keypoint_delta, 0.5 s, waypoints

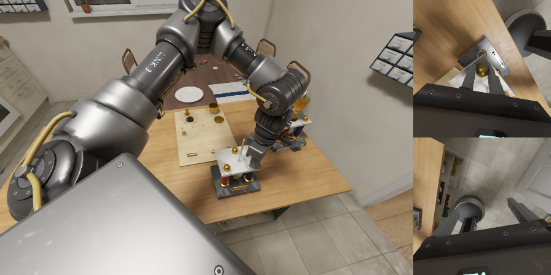R 578 372 53, 0 100 0, 76 0 -65, 110. L 173 476 316, 0 100 -1, -63 0 -78, 27. Base. Head 41 48. Camera 637, 0 74 67, 100 0 0

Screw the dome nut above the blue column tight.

R499500500501499500501499500 L500500500555500497446500504 B500500500
